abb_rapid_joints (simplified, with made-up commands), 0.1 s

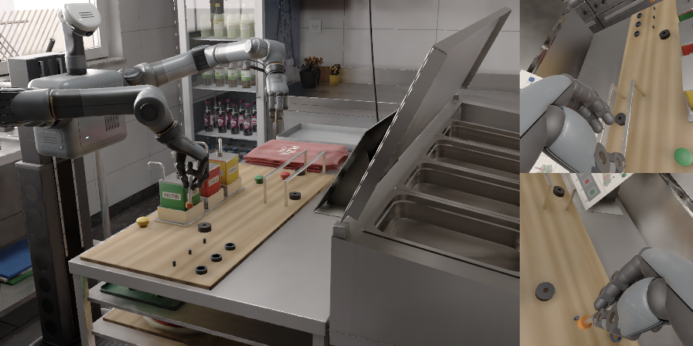R joints 81 80 -72 94 108 -60 -7, 632 -278 180, -12 -1 -99, 78 62 -10, 0, tips 17 39 124, 24 54 124, 6 54 125, -13 41 58. L joints 83 80 -66 92 118 -66 -26, 624 254 240, -1 0 -100, -57 82 1, 36, tips 17 -21 124, 26 -73 124, 6 -73 124, -13 -40 67. Torso joints 633. Base. Camera 1389 -1451 649, -41 86 -31, 90 43 -2
T_ROB_R: MoveAbsJ [80.5,80.1,-72.0,94.4,108.4,-60.4,-7.3], v10, fine, tool0;
T_ROB_R: g_MoveTo 0.0;
T_ROB_R: Set_thumb [17.0,38.5,124.0];
T_ROB_R: Set_index [24.1,54.0,124.5];
T_ROB_R: Set_middle [5.6,54.0,124.7];
T_ROB_R: Set_ring [-13.4,41.2,58.0];
T_ROB_L: MoveAbsJ [82.9,80.0,-65.7,92.2,118.1,-66.0,-25.5], v10, fine, tool0;
T_ROB_L: g_MoveTo 35.6;
T_ROB_L: Set_thumb [16.8,-20.7,123.7];
T_ROB_L: Set_index [25.9,-72.7,124.3];
T_ROB_L: Set_middle [5.6,-73.0,124.4];
T_ROB_L: Set_ring [-13.1,-40.2,66.8];
Set_torso [633.2];
Set_base [0.0,0.0,0.0];

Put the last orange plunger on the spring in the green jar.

T_ROB_R: MoveAbsJ [82.6,81.0,-70.5,100.5,109.1,-63.9,-2.8], v300, fine, tool0;
T_ROB_R: Set_thumb [17.2,45.4,121.4];
T_ROB_R: Set_index [24.2,50.4,123.3];
T_ROB_R: Set_middle [5.6,49.5,122.6];
T_ROB_R: Set_ring [-13.2,41.2,57.9];
T_ROB_L: g_MoveTo 35.9;
T_ROB_L: Set_thumb [16.9,-20.8,123.8];
T_ROB_L: Set_index [25.9,-73.1,124.7];
T_ROB_L: Set_middle [5.6,-73.4,124.6];
T_ROB_L: Set_ring [-13.2,-40.4,66.6];
